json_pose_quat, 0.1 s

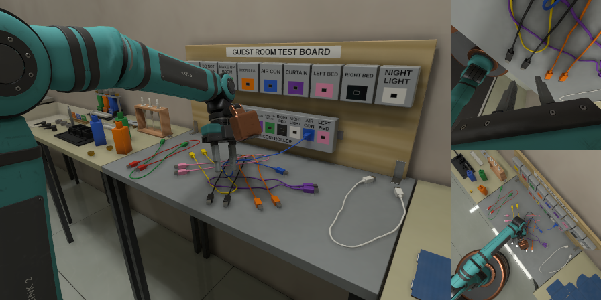R 562 205 97, -21 -43 -88, 98 -7 -19, 38. Camera 208 -393 446, 47 79 -39, 85 -53 -5
{"arm": {"position": [0.562, 0.205, 0.097], "rotation": [0.085, 0.695, 0.676, -0.231], "gripper": 0.038}}

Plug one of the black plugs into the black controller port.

{"arm": {"position": [0.555, 0.204, 0.085], "rotation": [0.148, 0.723, 0.611, -0.286]}}
